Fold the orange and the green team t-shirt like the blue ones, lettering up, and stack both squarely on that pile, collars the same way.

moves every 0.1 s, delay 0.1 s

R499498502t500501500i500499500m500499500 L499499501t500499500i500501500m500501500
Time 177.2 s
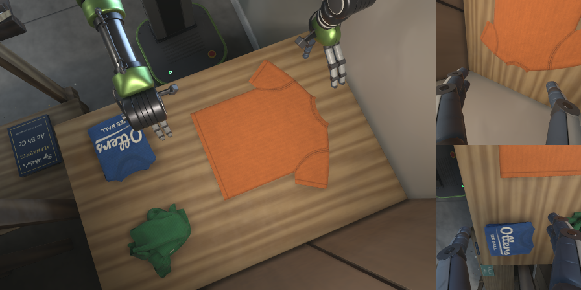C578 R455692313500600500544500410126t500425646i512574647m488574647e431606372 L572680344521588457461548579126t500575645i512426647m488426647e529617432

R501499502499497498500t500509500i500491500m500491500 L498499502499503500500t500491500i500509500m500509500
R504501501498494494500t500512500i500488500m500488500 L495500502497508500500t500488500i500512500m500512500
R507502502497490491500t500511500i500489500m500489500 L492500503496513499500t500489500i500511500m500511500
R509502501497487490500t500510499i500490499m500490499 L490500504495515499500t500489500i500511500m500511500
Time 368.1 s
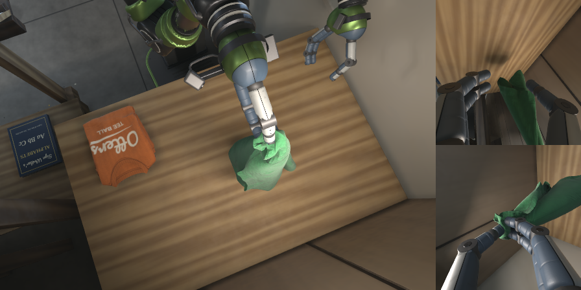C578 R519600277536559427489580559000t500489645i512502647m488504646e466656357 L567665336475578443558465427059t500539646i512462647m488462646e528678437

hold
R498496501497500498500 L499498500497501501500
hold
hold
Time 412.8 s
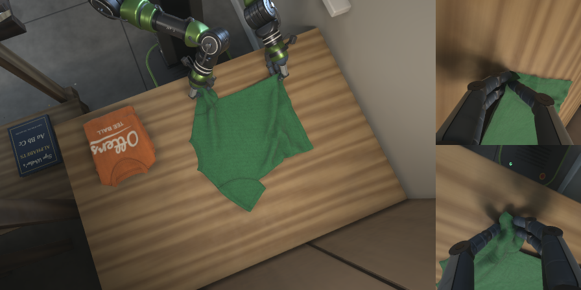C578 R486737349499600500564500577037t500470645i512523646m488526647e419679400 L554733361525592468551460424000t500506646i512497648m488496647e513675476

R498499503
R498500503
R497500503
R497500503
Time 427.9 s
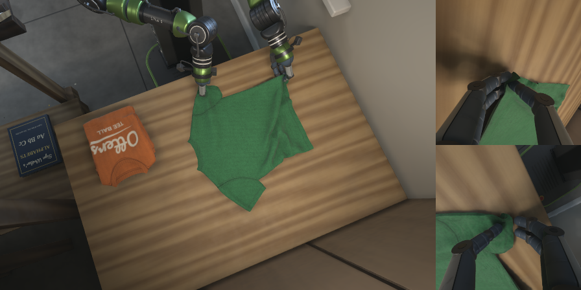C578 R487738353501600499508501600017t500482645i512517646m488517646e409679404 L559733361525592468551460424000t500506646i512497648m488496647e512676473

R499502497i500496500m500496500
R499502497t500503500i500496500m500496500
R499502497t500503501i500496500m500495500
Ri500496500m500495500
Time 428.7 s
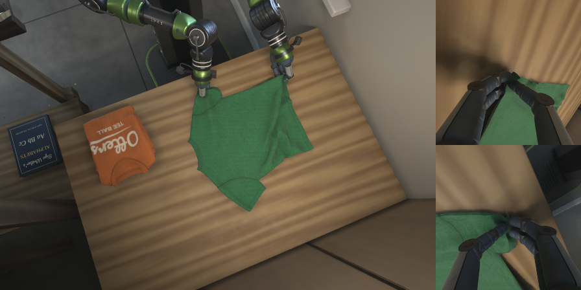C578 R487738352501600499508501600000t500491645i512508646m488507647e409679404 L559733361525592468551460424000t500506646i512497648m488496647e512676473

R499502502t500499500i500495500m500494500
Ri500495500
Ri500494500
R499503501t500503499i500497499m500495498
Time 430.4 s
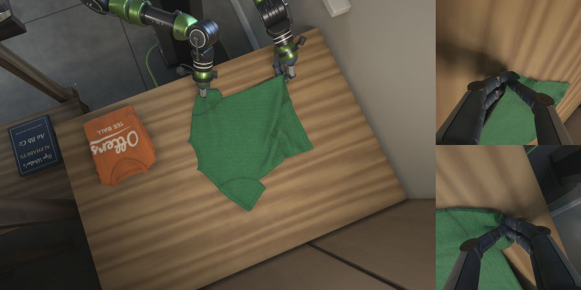C578 R488733350498600503504497600000t500492644i512503646m488502647e412679403 L559731360516594469553465423000t500506646i512497648m488496647e510676471

R504481490503496502500 L502491495506500503500
R504481488503496502500 L502491494506500503500
R505480486504495502500 L502491493506500503500
R505480485504495502500 L502490493506500503500
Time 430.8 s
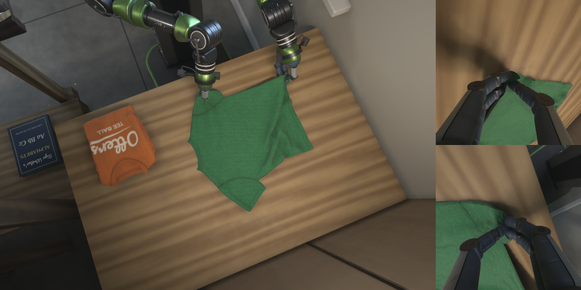C578 R489727346495600507500493600000t500492644i512503646m488502647e417679401 L560728358512596475555472421000t500506646i512497648m488496647e512678466

R506480483504495502500 L503491493507500503500
R507481482504495502500 L503491492507500504500
R507482480504495502500 L504492491508500504500
R507483479504495502500 L503492490508500504500
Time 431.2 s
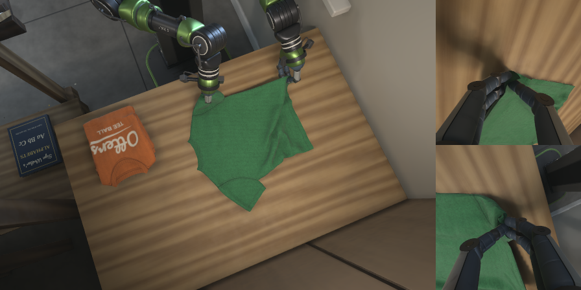C578 R492721341493599511494488599000t500492644i512503646m488502647e423679397 L561726356508598482556481419000t500506646i512497648m488496647e515679460

R508484477504494502500 L504493489508500503500
R508485477504495502500 L504493490507500503500
R506489483503496502500 L502495493
L501497496
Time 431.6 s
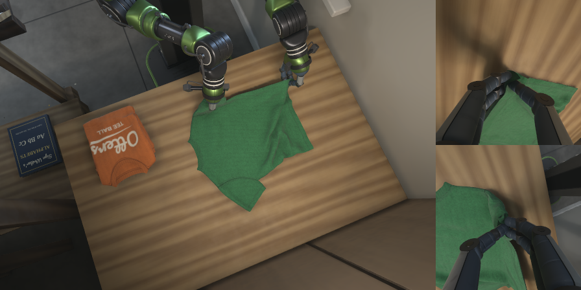C578 R494716333489598515489483598000t500492644i512503646m488502647e430679392 L562724352505599490556489418000t500506646i512497648m488496647e518679452

hold
hold
hold
hold
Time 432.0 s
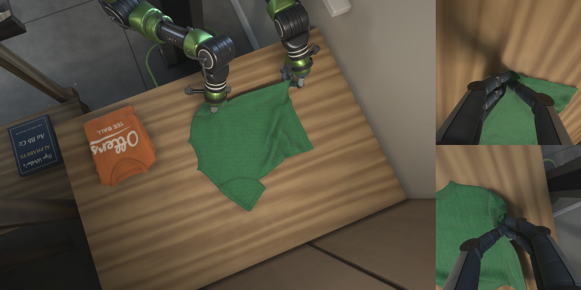C578 R494716333489598516488483598000t500492644i512503646m488502647e431678391 L562724352504599491556490418000t500506646i512497648m488496647e518679451

R500500500
R502498495501499500500 L501499498502499501500
R505494487502497500500 L502497495504499502500
R508491479503495500500 L504496491507499503500
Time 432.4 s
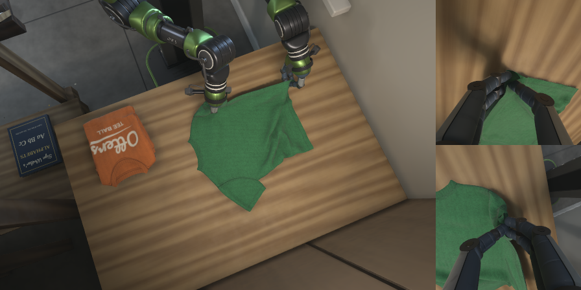C578 R495715331489598516487482598000t500492644i512503646m488502647e432678390 L562724351504600492557492418000t500506646i512497648m488496647e519679450

R510491474504495500500 L504497488508500504500
R510493471504495501500 L505498487508500504500
R510496471505495501500 L505499487508500504500
R510498472505494501500 L505499488508500504500
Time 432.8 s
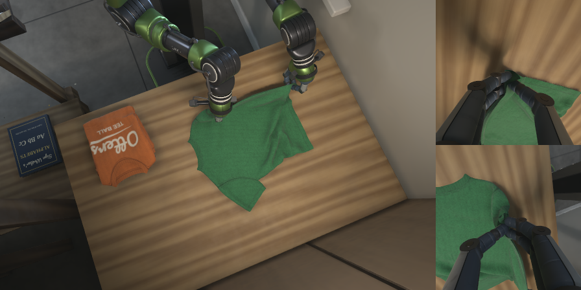C578 R499713322486597520482477596000t500492644i512503646m488502647e439676383 L564723347499600501557501418000t500506646i512497648m488496647e522679441

R510500473505494501500 L504500488508500504500
R509503473504494501500 L504501488508499504500
R509505474504495501500 L504502488507499503500
R509507474504495501500 L505503488507499503500
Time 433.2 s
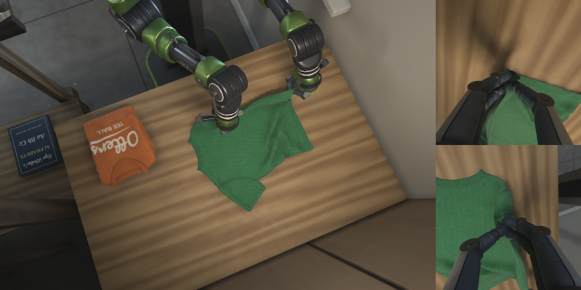C578 R502714314484595525476472593000t500492644i512503646m488502647e446673375 L566724343495599510557511419000t500506646i512497647m488496647e526678432

R509508476505495501500 L504504489507500503500
R508510477505495501500 L504505489507500503500
R507512479505495501500 L504506491507500504500
R507513481504495501500 L503506491507500503500
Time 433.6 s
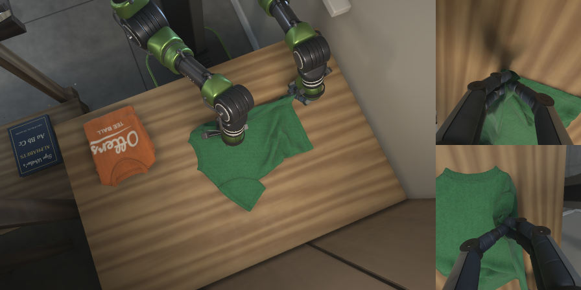C578 R505717306480593530472466590000t500492644i512503646m488502647e451668367 L567725340491598518557520420000t500506646i512497647m488496647e529676424

R506514482504495500500 L503506492507500503500
R505515484504495500500 L503506493507500503500
R505515485504496500500 L502507494507500503500
R504516487504496501500 L502507494506500503500
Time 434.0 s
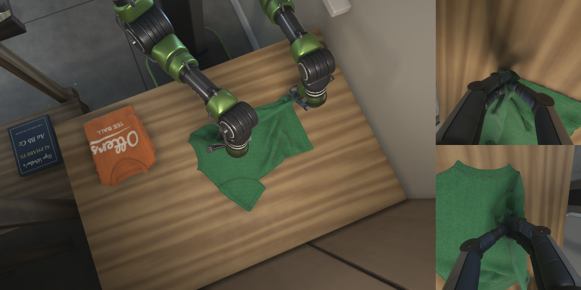C578 R507722300478592533467461586000t500492644i512503646m488502647e455664361 L568728337488596526556528422000t500506646i512497647m488496647e532673417

R504516489504496501500 L502507495506500503500
R503516490504496500500 L501507496506500503500
R503516492504496500500 L501506496505500503500
R502516493503496500500 L501507497505500502500
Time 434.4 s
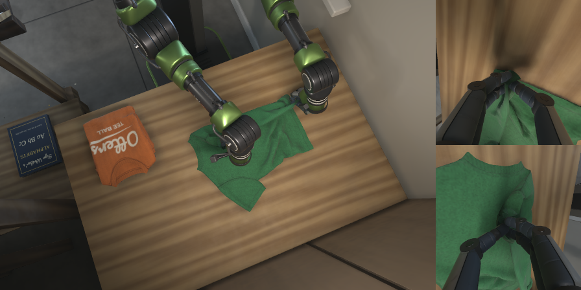C578 R508728297476590537464456582000t500492644i512503646m488502647e459660356 L569730336484593532555535424000t500506646i512497647m488496647e534670412

R502515494503496500500 L501506497505500502500
R501512496 L501506499504500502500
hold
hold
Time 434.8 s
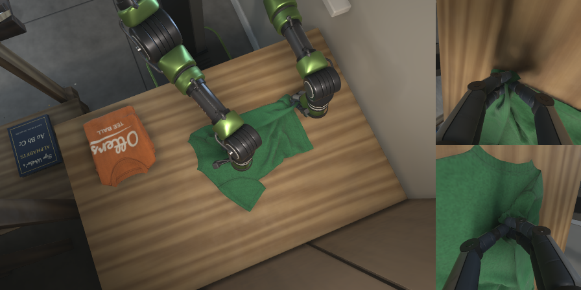C578 R509732295474589539461454580000t500492644i512503646m488502647e461656352 L569732335482591537554540426000t500506646i512497647m488496647e536668408

R499500501500500500500
hold
hold
L499499500
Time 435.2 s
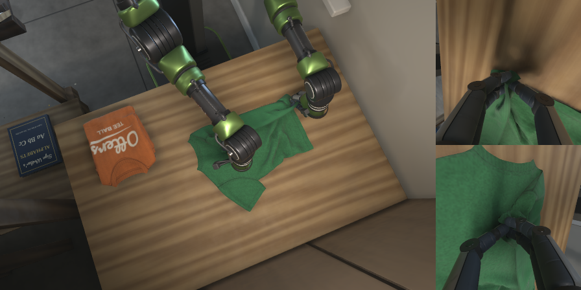C578 R509732295474588539461454580000t500492644i512503646m488502647e461656352 L569732335482591537554540426000t500506646i512497647m488496647e536668408

hold
hold
hold
L499499500
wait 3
R499500501497500498500t500520489i500485492m500481490 L499500501498500498500t500476486
R499500501494500495500t500512493i500493495m500490493 L499501501495500497500t500485491i500511493m500510493
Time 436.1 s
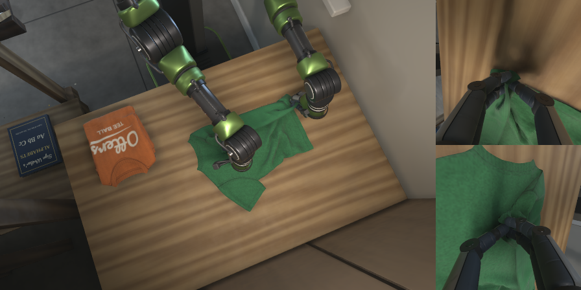C578 R509732295474589538461454580000t500492644i512503646m488502647e461656352 L569732335482591536554540426000t500506646i512497647m488496647e536668408

R499501501491500494500t500496499i500508499m500508499 L499501501492500496500t500503498i500493499m500493499
R500500501490500493500t500485501i500519501m500513499 L500501501491499496500t500514500i500487499m500485500
R500500500490500493500t500482502i500520501m500520500 L500501500491499496500t500517501i500481500m500481500
R501501499490499493500m500517501 L501501499491500496500t500516501i500483500
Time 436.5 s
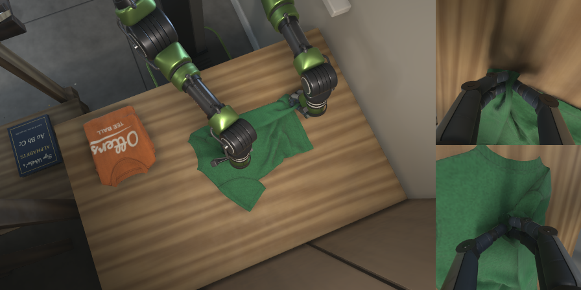C578 R509733294481594529458466584017t500481645i512517646m488514646e456662358 L569733335486595528556531423014t500517645i512486646m488484647e534671413

R501501498490499493500t500494501i500506501m500510501 L501501498491500495500t500508500i500490500m500493500
R502501498490500493500t500499500 L501501498491500495500t500503500i500496500
R502501498490500493500 L501501498491500495500
R502500498490500494500 L500500498491500496500
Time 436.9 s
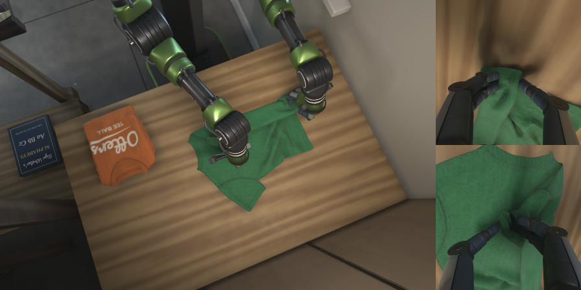C578 R510733293488598518455478587030t500476645i512523647m488523647e452667363 L570734333491598519557520420031t500525645i512477646m488477647e532673418

R502500497492500495500 L501500496493500497500
R503500495494500496500 L501500496495500498500
R504501494 L502500494496500498500
R505501493497500498500 L503500493
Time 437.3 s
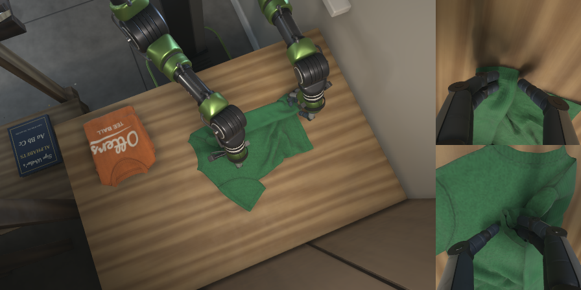C578 R511734292493599511455487588030t500476645i512523647m488523647e450668366 L571734332494599512558513419031t500525645i512477646m488477647e531674420

R507500492 L503500492497500499500
R507500491497500498500 L504499491498500499500
R508500491 L504500492498500499500
R508500491498500498500 L504500491498500498500
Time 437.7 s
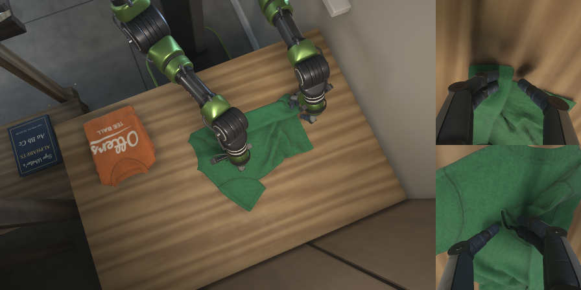C578 R514734289495600508454490588030t500476645i512523647m488523647e451667364 L572734329495599509558510419031t500525645i512477646m488477647e531674418

R508499491498500499500 L504500491497500498500
R507499491497500498500 L503499491
R506500492 L503499492497500499500
R505499492498500498500 L503499493497500499500
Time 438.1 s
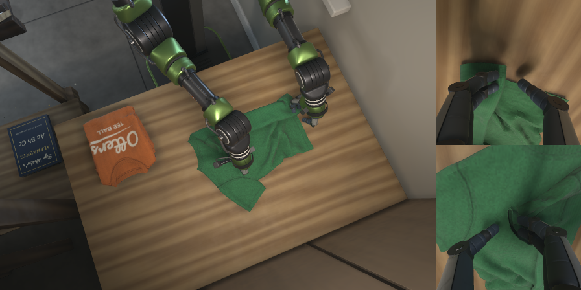C578 R516734286496600506454493589030t500476645i512523647m488523647e453665362 L573734326497600507558507419031t500525645i512477646m488477647e532673417

R504497493498500498500 L503497494
R503494494498500499500 L503494494498500499500
R503489495497500499500 L502489495498500499500
R503484495 L502485495498500499500
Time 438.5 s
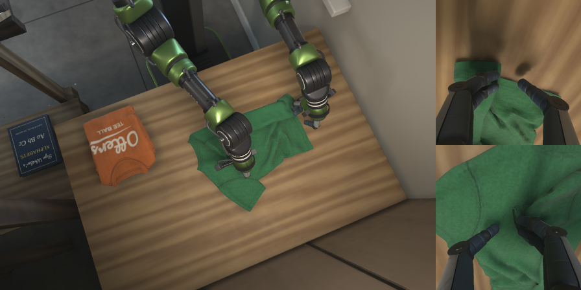C578 R518733283498600504454495589030t500476645i512523647m488523647e454665361 L574733323498600504558505419031t500525645i512477646m488477647e532672416

R503480495498500498500 L502480496497500499500
R502478496498500498500 L502478496
R502477496 L501476497498500499500
R501477497498500499500 L501476496498500499500
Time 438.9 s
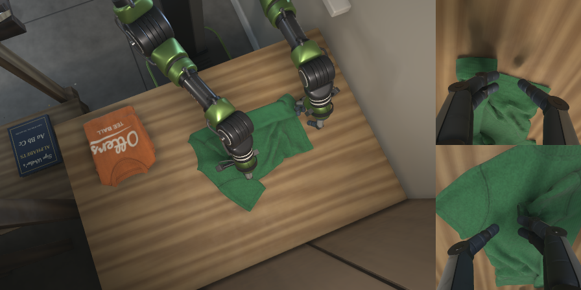C578 R519727281500600502454498589030t500476645i512523647m488523647e454665361 L575727322499600502558502419031t500525645i512477646m488477647e533672416

R501476497 L501476496
R501476497 L501477497499500499500
R501476498 L501476497
R501477498 L501477498
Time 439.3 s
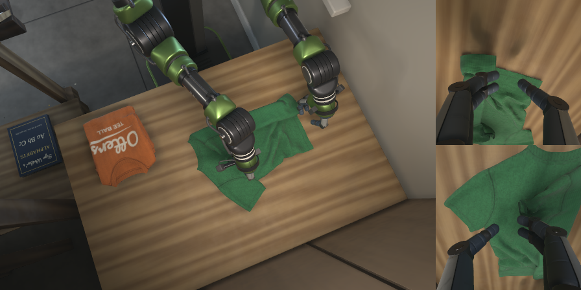C578 R520719280500600500454500589030t500476645i512523647m488523647e454664361 L576719321500600500558500419031t500525645i512477646m488477647e533672415

R500483499 L501482498
hold
hold
hold
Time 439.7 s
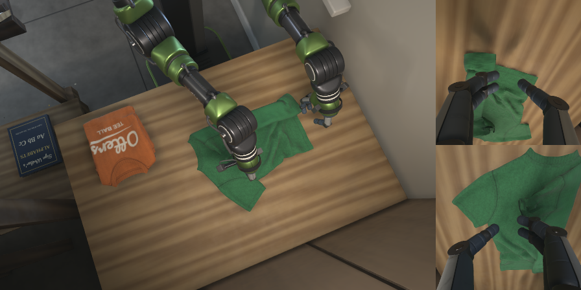C578 R520715280500600500454500589030t500476645i512523647m488523647e455664360 L576715320500600500558500419031t500525645i512477646m488477647e533672414

hold
hold
hold
hold
L499499502
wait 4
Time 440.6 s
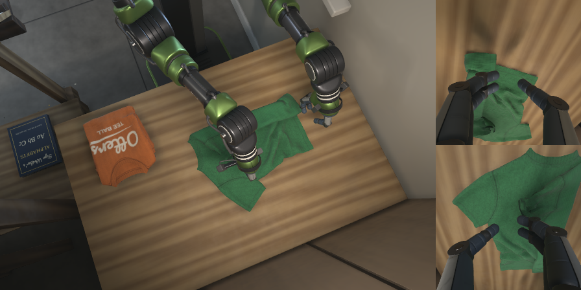C578 R520715280500600500454500589030t500476645i512523647m488523647e455664360 L576715320500600500558500419031t500525645i512477646m488477647e533672414

R501496496t500501500i500497499m500498499 L500497497t500498500i500501500m500501500
R503493491t500504499i500495499m500495499 L500494492500501500500t500494498i500504499m500505499
R505490485t500501500i500498499m500498500 L500491488t500498500i500501500m500502500
R507489482500499500500i500501500m500501500 L500489485t500501500m500500501
R508488479t500499501 L501488484500501500500t500502501m500498501
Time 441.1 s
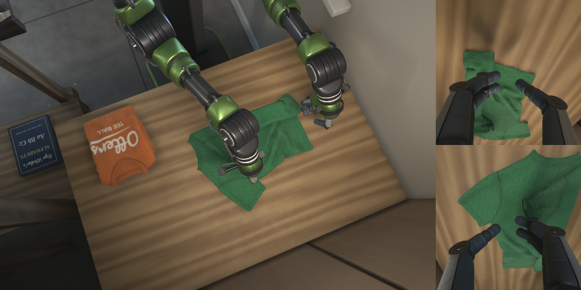C578 R521713276500600501454499589026t500478645i512520646m488521646e457661357 L576713317500600500557500418026t500522645i512478646m488479647e534670411

R508487478m500501500 L501487482500502500500m500499500
R509486476499499500500 L501486481
R509485476499498499500 L500485480500502500500
R509485475 L501484480
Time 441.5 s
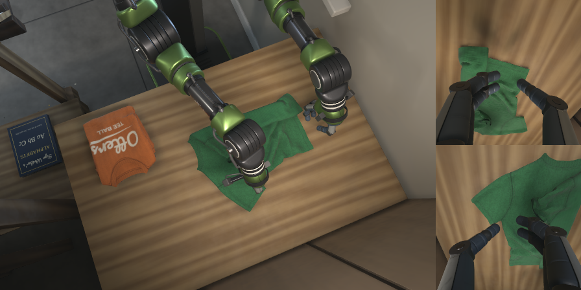C578 R525709268500600500453500588028t500477646i512521646m488522646e461655350 L577709311500600500556500417028t500523645i512478646m488478647e536667405

R509485475 L501485480500502500500
R509485475500499500500 L501485481
R509485476500499500500 L501486481499502500500
R508486478 L500487483
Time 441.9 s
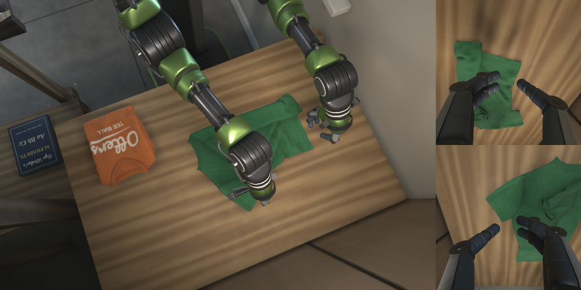C578 R528705260500600500451500587028t500477646i512521646m488522646e465646343 L577705304500600501554501416028t500523645i512478646m488478647e538663399

R508487479499499500500 L501487483
R507488482 L500488486500501500500
R505489484499499500500 L500489487
R503492490 L500493492
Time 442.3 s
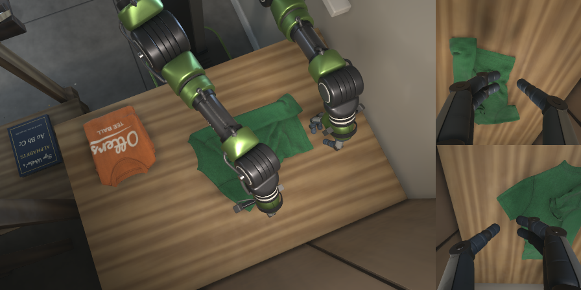C578 R531701253500600500451500587028t500477646i512521646m488522646e469637337 L578701299500600500553500415028t500523645i512478646m488478647e539659394

hold
hold
hold
hold
L499499501
